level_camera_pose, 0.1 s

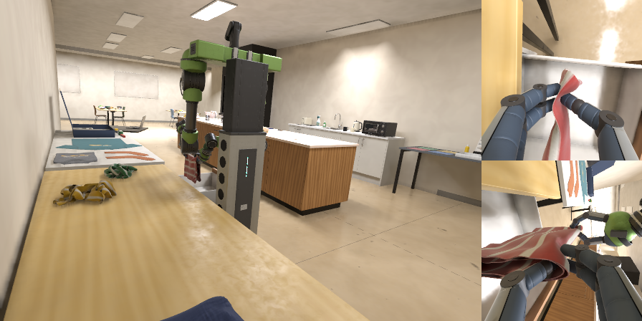R -276 382 1792, -52 35 78, -14 -93 33, 0, tips 0 -5 142, 12 7 144, -12 7 144. L -376 404 1949, -15 98 11, 84 7 54, 0, tips 0 6 142, 12 -9 145, -12 -9 145. Base. Camera 1309, 2 21 98, 100 -7 0
R431596698448535578486407533000t500500500i500500500m500500500 L406601737485598511584507554000t500500500i500500500m500500500 B500500500

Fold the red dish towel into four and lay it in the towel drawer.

R428607692448545573483411543000t500518490i500486493m500485492 L404612731483598510584509554000t500482490i500517492m500518491
